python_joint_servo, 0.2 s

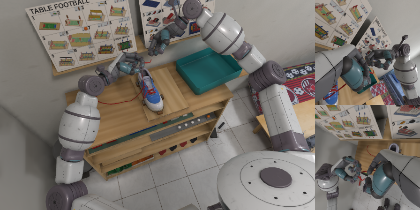R joints 127 26 -64 69 119 -88 67, 800 41 1202, -65 67 -37, 68 29 -67, 2, tips 24 42 133, 27 75 135, 9 54 93. L joints 98 48 -41 98 113 -48 50, 787 91 1185, -25 -95 -21, -97 25 0, 0, tips 24 -49 133, 28 -64 135, 9 -56 79. Torso joints 316. Base. Camera 176 271 1826, 51 -20 -84, -37 -93 0
right.servo_j([2.223, 0.454, -1.121, 1.201, 2.077, -1.530, 1.178])
right.gripper.move(0.002)
right.move_thumb(0.024, 0.042, 0.133)
right.move_index(0.027, 0.075, 0.135)
right.move_middle(0.009, 0.054, 0.093)
left.servo_j([1.715, 0.833, -0.710, 1.719, 1.976, -0.842, 0.871])
left.gripper.move(0.000)
left.move_thumb(0.024, -0.049, 0.133)
left.move_index(0.028, -0.064, 0.135)
left.move_middle(0.009, -0.056, 0.079)
torso.move(0.316)
base.move(0.000, 0.000, 0.000)

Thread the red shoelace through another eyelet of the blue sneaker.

right.servo_j([2.159, 0.462, -1.082, 1.225, 2.150, -1.496, 1.245])
right.gripper.move(0.003)
right.move_index(0.027, 0.075, 0.136)
left.move_thumb(0.027, -0.066, 0.123)
left.move_index(0.031, -0.047, 0.124)
